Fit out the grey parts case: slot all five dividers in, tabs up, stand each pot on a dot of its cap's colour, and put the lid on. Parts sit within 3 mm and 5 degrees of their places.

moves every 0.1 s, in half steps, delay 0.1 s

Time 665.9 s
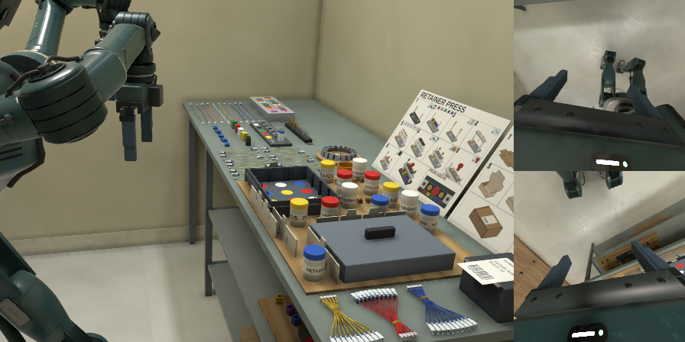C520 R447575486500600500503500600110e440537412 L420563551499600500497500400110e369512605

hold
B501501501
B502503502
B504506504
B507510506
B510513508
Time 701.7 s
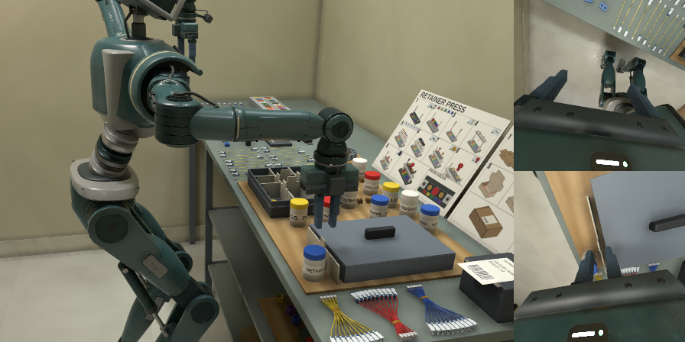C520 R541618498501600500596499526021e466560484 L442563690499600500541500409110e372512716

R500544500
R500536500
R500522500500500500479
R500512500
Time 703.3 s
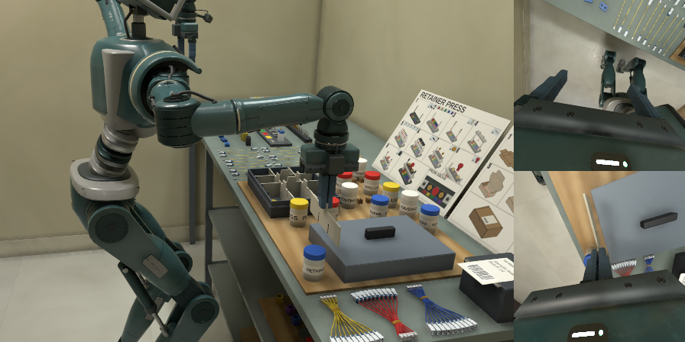C520 R540605502501600500598499519002e466560484 L442563690499600500541500409110e372512716

R488494612500568500500
R486498629500576500500
R486502634501580502500
R487502635502582499500
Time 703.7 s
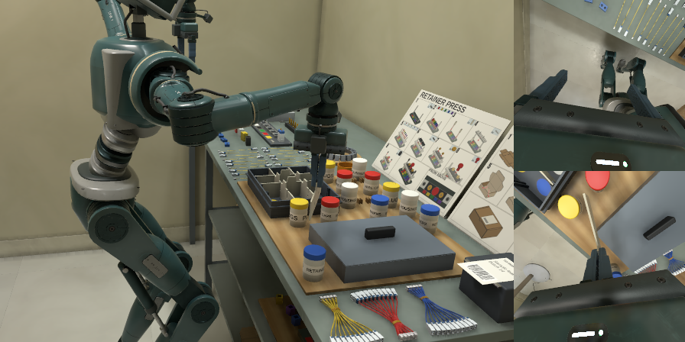C520 R537604530501600500592499462002e476560487 L442563690499600500541500409110e372512716

R486500634502582499500
R486500634502582499500
R488500628502578499500
R489502614503570501500e578496554 Le500500500
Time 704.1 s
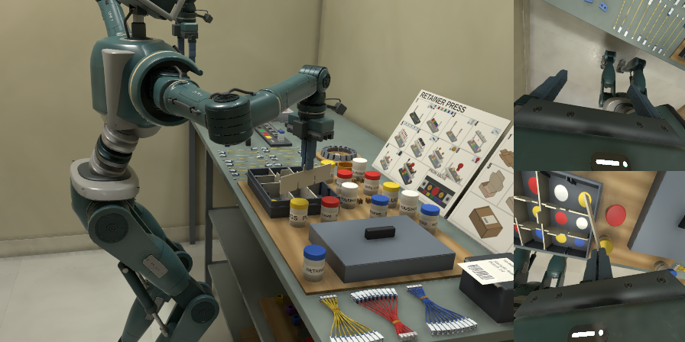C520 R534604558501600500556499417002e493561496 L442563690499600500541500409110e372512716

R489508591503556501500
R494512562500540500500
R497516533500524500500
R500514513
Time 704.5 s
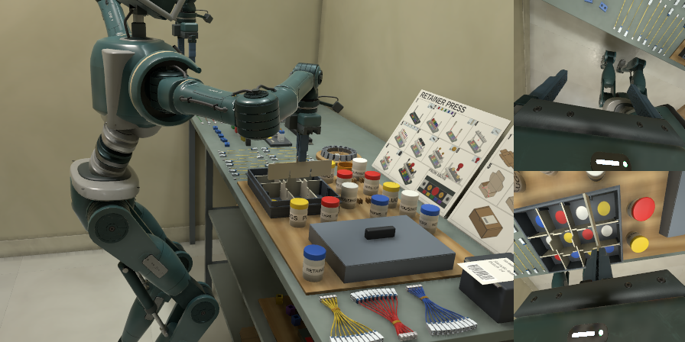C520 R533606573501600500528500404002e503561504 L442563690499600500541500409110e372512716

R499508503
hold
R500500500
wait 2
R500508500
R500518500
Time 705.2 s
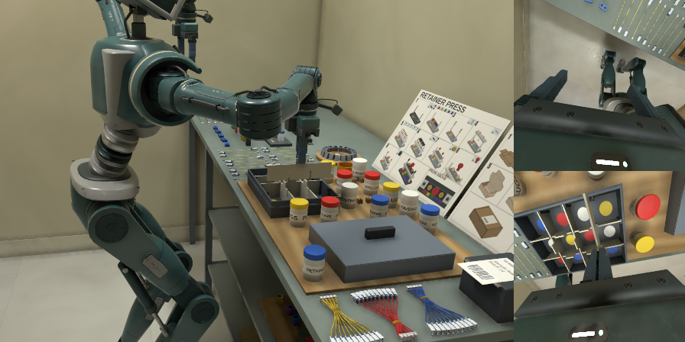C520 R533607574501600501527500404002e503561504 L442563690499600500541500409110e372512716

R500534500
R500548500
R500554500
R500554500
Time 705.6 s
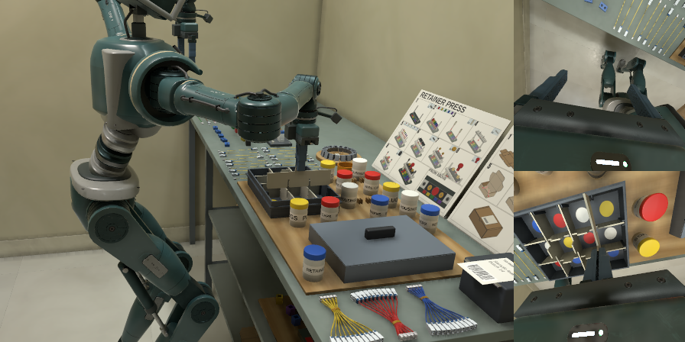C520 R533614574501600500527500404002e503562504 L442563690499600500541500409110e372512716

R500550500
R500540500
R500524500
R500512500500500500515
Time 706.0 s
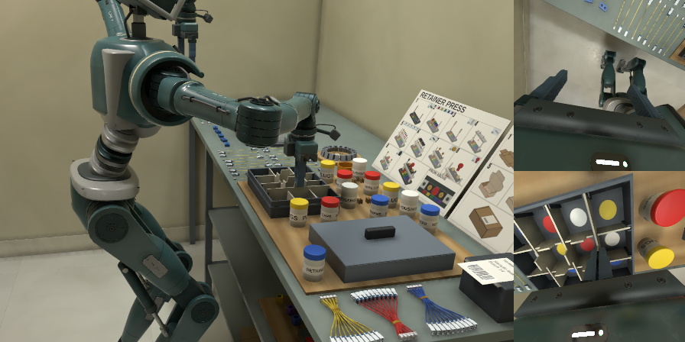C520 R533625574501600501527500404002e503565504 L442563690499600500541500409110e372512716

hold
hold
R500500500
hold
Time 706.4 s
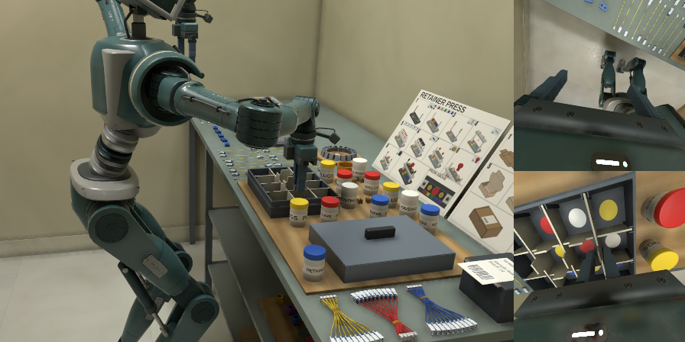C520 R533626574501600501527500404017e503565504 L442563690499600500541500409110e372512716

hold
R500486500
R503470501500500500540
R514454502500500500540
R533446503500500500538
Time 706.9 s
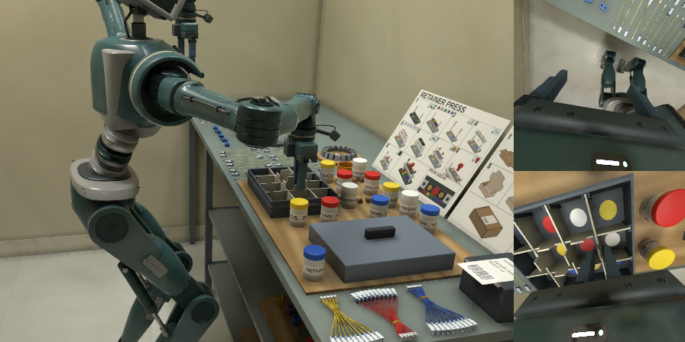C520 R533623574501600501527500404023e503565504 L442563690499600500541500409110e372512716

R566460506
R598482510e536496540
R614496511e545494551
R611500510
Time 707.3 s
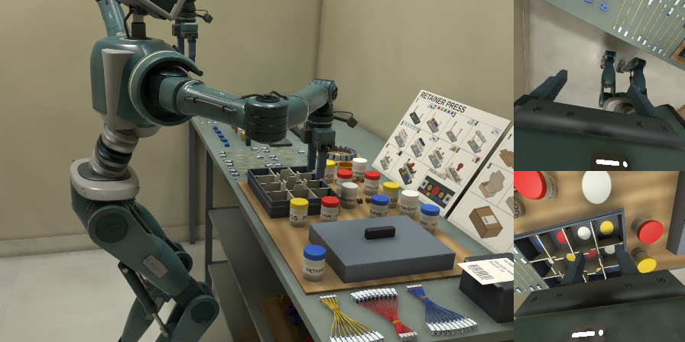C520 R546615575500600501527501404059e508563509 L442562690499600500541500409110e372511716

R590502508
R564504505
R535508502
R514510502
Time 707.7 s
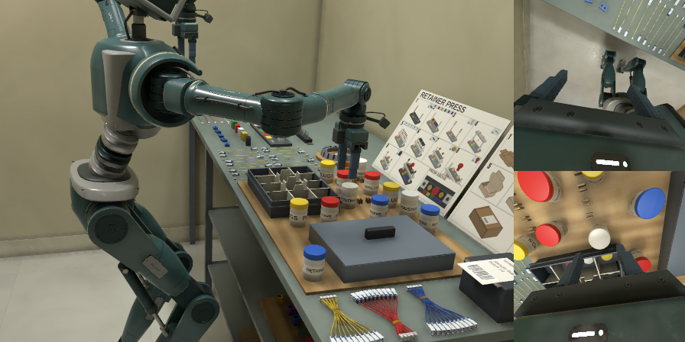C520 R566615577500600501527501404061e516563520 L442563690499600500541500409110e372512716

R504508500
hold
hold
hold
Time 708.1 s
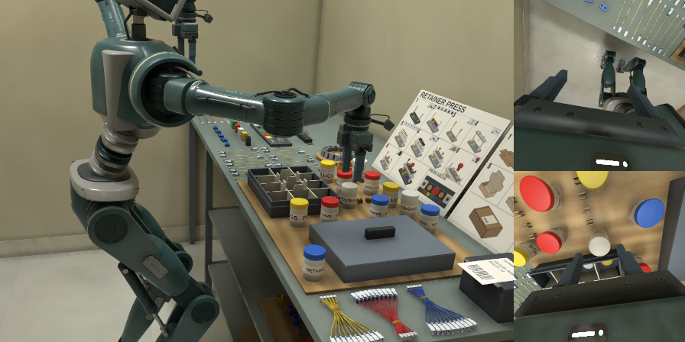C520 R567616577501600501527500404061e516564520 L442563690499600500541500409110e372512716

hold
R500510500
R501520502
R501534502
R500542500
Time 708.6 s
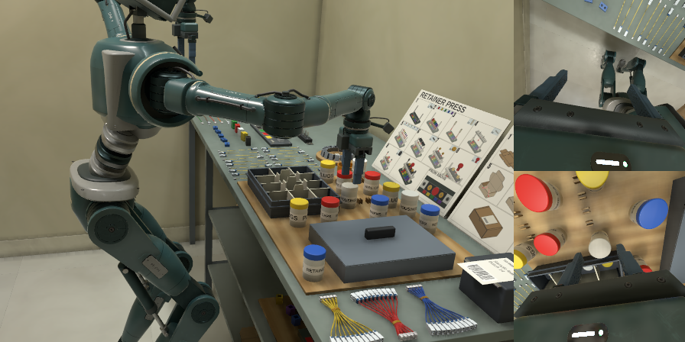C520 R568620577501600501527500404061e516565521 L442563690499600500541500409110e372512716

R500534500
R500520500500500500479
R500510500
R500506500
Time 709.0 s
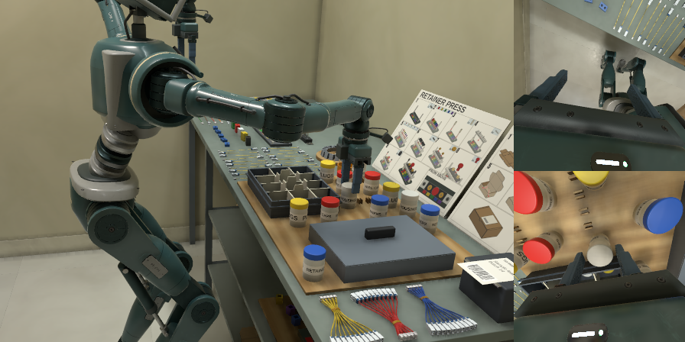C520 R568626577501600501527500404048e516567521 L442563690499600500541500409110e372512716

R500504500
hold
hold
R500492500
R500478500
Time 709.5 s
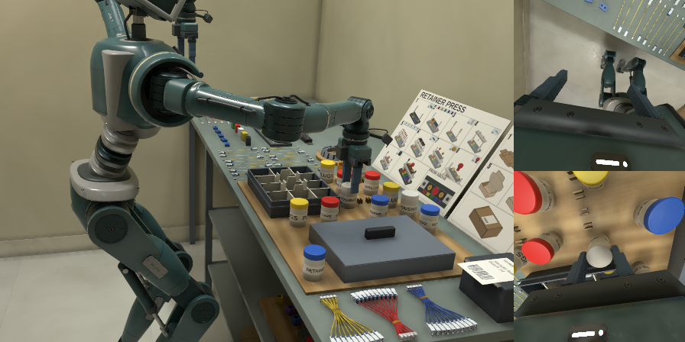C520 R568625577500600501527500404044e516567521 L442563690499600500541500409110e372512716

R498448501
R492424502
R472416510
R447428519
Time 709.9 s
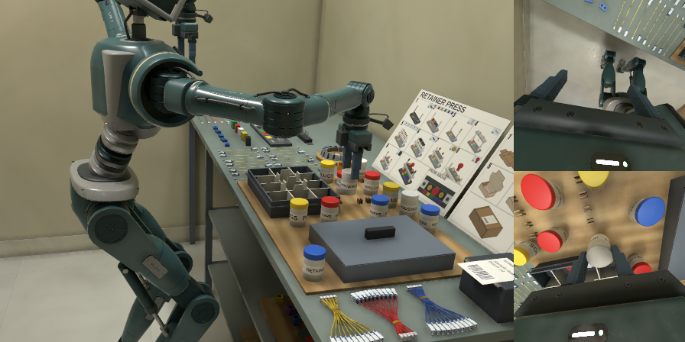C520 R565611578501600501527501404044e516563520 L442563690499600500541500409110e372512716

R428452526
R418474529
R430494525
R449502520
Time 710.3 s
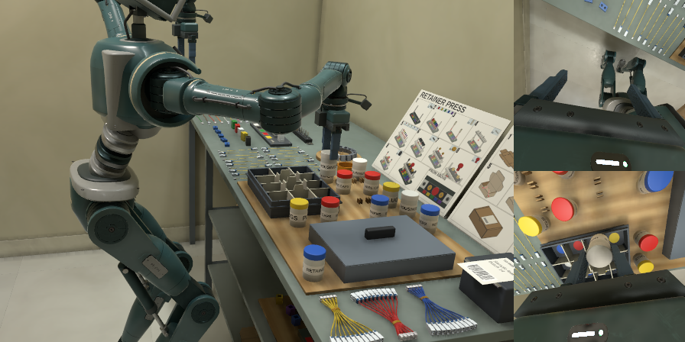C520 R551605583501600500527500404044e514561517 L442563690499600500541500409110e372512716

R470508511
R488510504
R498508501
hold
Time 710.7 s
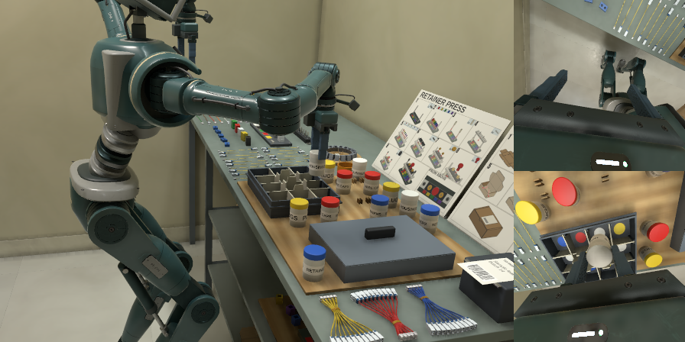C520 R545606585500600501527500404044e514562516 L442563690499600500541500409110e372512716

hold
R500500500
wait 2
R500506500
R500514500
R500532500e498502496
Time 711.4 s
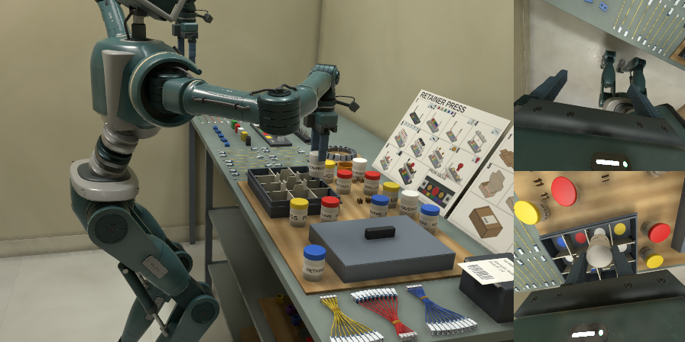C520 R545607585500600501527500404044e514562516 L442563690499600500541500409110e372512716

R500548500
R502558499
R500558500
R500548500
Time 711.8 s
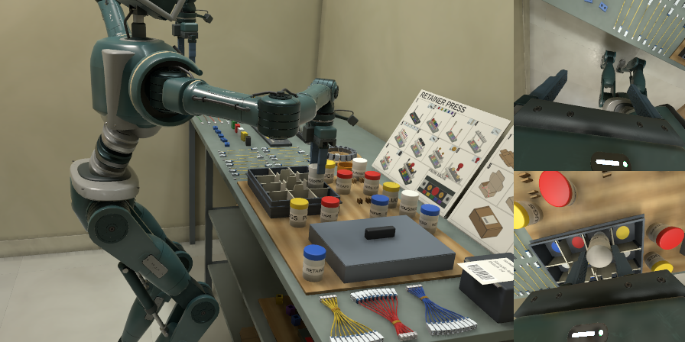C520 R546619585500600500527500404044e513565516 L442563690499600500541500409110e372512716

R500536500
R500522500
R500512500500500500510
R500504500
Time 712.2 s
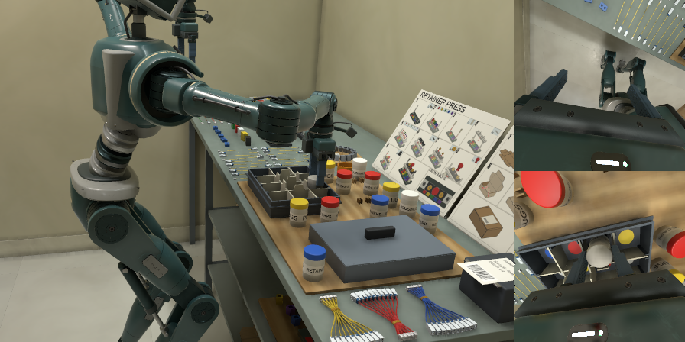C520 R546625585500600501527500404044e513566516 L442563690499600500541500409110e372512716

hold
hold
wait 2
R500488500
R501474502500500500508
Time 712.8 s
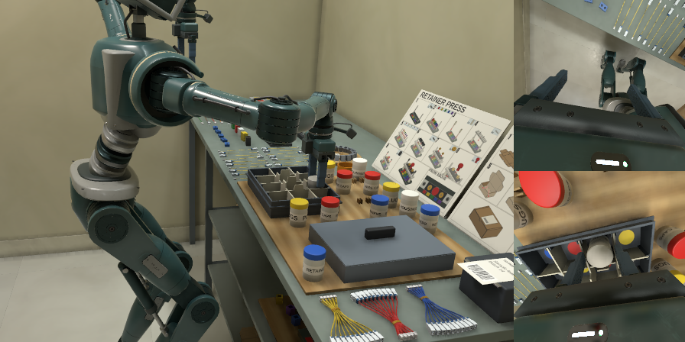C520 R546624585500600501527500404054e513566516 L442563690499600500541500409110e372512716

R508458507500496500500
R519452515500490500500
R542464532500480500500
R563484551500470500500
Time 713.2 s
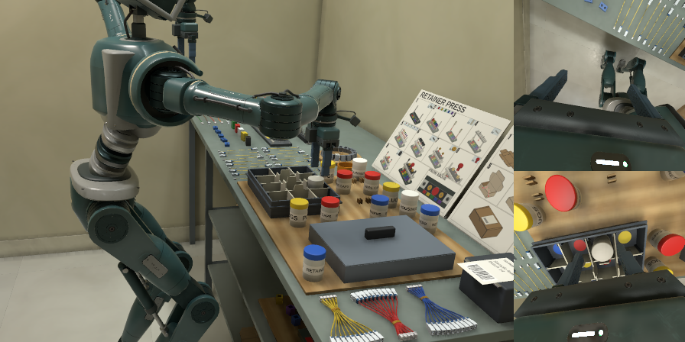C520 R549616587501600501532501405062e514564518 L442563690499600500541500409110e372512716

R574496561500462500500
R573498559500462500500
R560500546500470500500
R542504532499480498500
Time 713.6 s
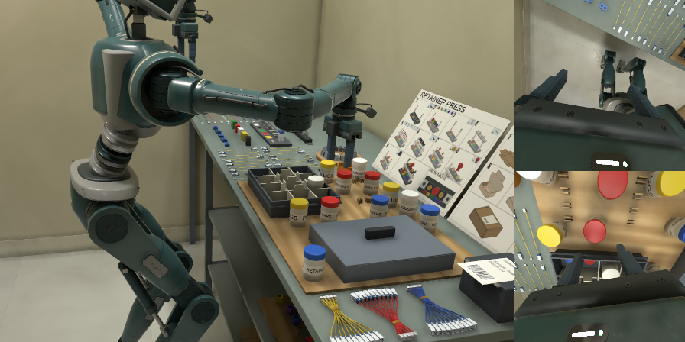C520 R565615600500600501557501418062e523564537 L442563690499600500541500409110e372512716

R523508518501488497500
R510508506
R503506501
R500504500500500500500
